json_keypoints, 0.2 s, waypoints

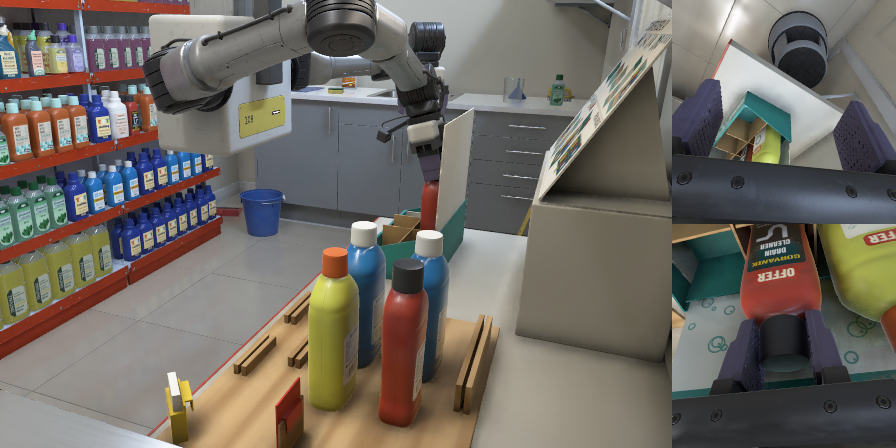R 486 -11 189, 29 -2 -96, 4 100 -1, 36. L 370 320 268, 0 0 -100, 91 42 0, 94. Camera 716 -1134 461, -35 88 -32, 93 37 2
{"right": {"points": [451.6, -9.2, 303.4, 485.3, -39.2, 188.7, 487.3, 16.9, 188.4]}, "left": {"points": [369.7, 319.9, 388.0, 421.2, 344.1, 267.9, 317.9, 295.8, 268.0]}}

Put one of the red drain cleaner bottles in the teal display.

{"right": {"points": [451.2, -9.2, 303.9, 484.7, -47.1, 189.3, 487.4, 24.9, 188.9]}, "left": {"points": [369.6, 320.0, 387.9, 421.2, 344.2, 267.9, 317.9, 295.9, 268.0]}}
